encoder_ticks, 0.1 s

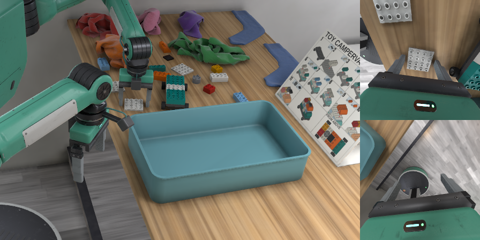R joints 104 48 -88 114 -76 98 -113, 505 -204 226, 0 0 -100, 0 -100 0, 110. L joints 96 78 -113 128 -99 76 -19, 416 371 14, -1 0 -100, 94 34 -1, 80. Torso joints 571. Base. Camera 891 -1080 1025, -17 80 -57, 96 27 10
3236,2597,1049,3349,1185,3160,765,110,3146,2932,766,3502,925,2918,1830,80,571,0,0,2048

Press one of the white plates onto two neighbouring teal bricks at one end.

3236,2597,1049,3348,1185,3160,765,110,3143,2931,765,3501,922,2914,1831,80,571,0,0,2048
